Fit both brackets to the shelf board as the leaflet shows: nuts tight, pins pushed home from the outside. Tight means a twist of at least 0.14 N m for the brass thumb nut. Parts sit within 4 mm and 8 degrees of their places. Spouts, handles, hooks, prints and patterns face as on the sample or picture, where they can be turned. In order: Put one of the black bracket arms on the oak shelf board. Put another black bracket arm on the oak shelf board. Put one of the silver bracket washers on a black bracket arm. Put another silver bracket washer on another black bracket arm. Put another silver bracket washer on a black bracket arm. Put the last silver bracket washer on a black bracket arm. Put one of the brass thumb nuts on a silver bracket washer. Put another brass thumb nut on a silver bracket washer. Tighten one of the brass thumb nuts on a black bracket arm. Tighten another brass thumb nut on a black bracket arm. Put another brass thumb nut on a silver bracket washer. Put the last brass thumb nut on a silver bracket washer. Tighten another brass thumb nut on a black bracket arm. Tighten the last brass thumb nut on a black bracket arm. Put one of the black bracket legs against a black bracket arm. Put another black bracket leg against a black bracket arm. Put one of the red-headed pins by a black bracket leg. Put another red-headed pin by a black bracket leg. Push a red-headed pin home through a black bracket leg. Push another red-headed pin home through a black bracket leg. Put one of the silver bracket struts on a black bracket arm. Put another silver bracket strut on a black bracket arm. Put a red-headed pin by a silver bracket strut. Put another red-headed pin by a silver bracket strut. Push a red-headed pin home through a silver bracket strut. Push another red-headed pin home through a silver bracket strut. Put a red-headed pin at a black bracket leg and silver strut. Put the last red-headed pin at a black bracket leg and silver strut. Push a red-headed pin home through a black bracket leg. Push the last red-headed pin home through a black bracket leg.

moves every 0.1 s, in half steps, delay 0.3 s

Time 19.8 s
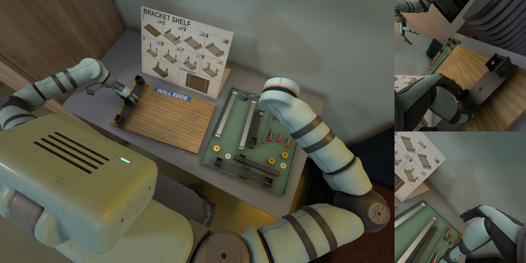C567 R548640336500600500546500589080t513490603i518589604m503590605e577611253 L411689371500600504406499534034t512487605i518440605m503440605e342629328

L505506497495498503500
L503506496
L501506496
L501504496
L501500496
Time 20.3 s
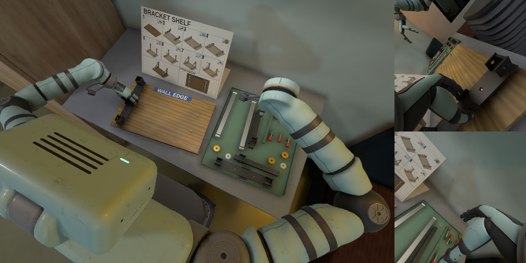C567 R548640336500600500546500589080t513490603i518589604m503590605e577611253 L411691371499600502406499533034t512487605i518440605m503440605e343630328

hold
L500496498
hold
hold
hold
